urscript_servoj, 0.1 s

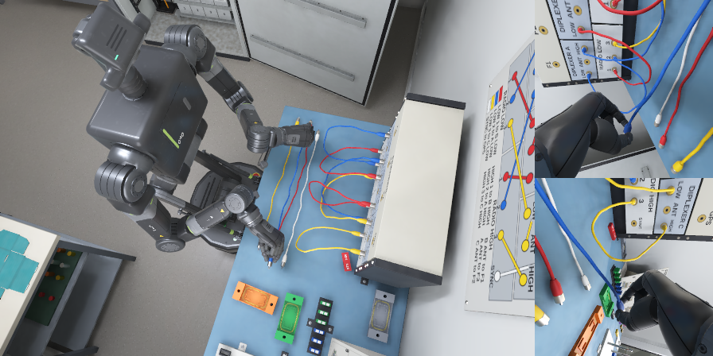R joints 3 15 -26 126 -41 -92 -4, 390 -277 105, 10 -76 -64, 99 9 5, 2, tips 14 35 124, 16 60 125, 6 44 63, -10 42 57, -21 41 52. L joints 12 10 -44 119 -47 -104 2, 388 182 107, 11 76 -64, -99 10 -5, 3, tips 14 -33 124, 16 -58 125, 7 -44 64, -10 -43 57, -22 -41 52. Torso joints 387. Base. Camera 529 -346 1150, -21 29 -93, 95 29 -12
servoj([0.0471, 0.2609, -0.4597, 2.1939, -0.7114, -1.6127, -0.0778]) # right
rq_move(250) # right
set_thumb([0.014, 0.035, 0.124]) # right
set_index([0.016, 0.060, 0.125]) # right
set_middle([0.006, 0.044, 0.063]) # right
set_ring([-0.010, 0.042, 0.057]) # right
set_little([-0.021, 0.041, 0.052]) # right
servoj([0.2097, 0.1672, -0.7703, 2.0816, -0.8221, -1.8212, 0.0394]) # left
rq_move(247) # left
set_thumb([0.014, -0.033, 0.124]) # left
set_index([0.016, -0.058, 0.125]) # left
set_middle([0.007, -0.044, 0.064]) # left
set_ring([-0.010, -0.043, 0.057]) # left
set_little([-0.022, -0.041, 0.052]) # left
set_torso([0.387])
set_base([0.000, 0.000, 0.0000])

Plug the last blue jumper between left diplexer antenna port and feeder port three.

servoj([0.1243, 0.3007, -0.4546, 2.2615, -0.5570, -1.6089, -0.2173]) # right
rq_move(255) # right
set_thumb([0.015, 0.042, 0.122]) # right
set_index([0.016, 0.052, 0.123]) # right
set_middle([0.006, 0.044, 0.064]) # right
set_ring([-0.011, 0.043, 0.057]) # right
servoj([0.2722, 0.1864, -0.7620, 2.1569, -0.7096, -1.7817, -0.0970]) # left
rq_move(255) # left
set_thumb([0.014, -0.040, 0.123]) # left
set_index([0.017, -0.052, 0.123]) # left
set_middle([0.007, -0.045, 0.064]) # left
set_little([-0.021, -0.041, 0.052]) # left
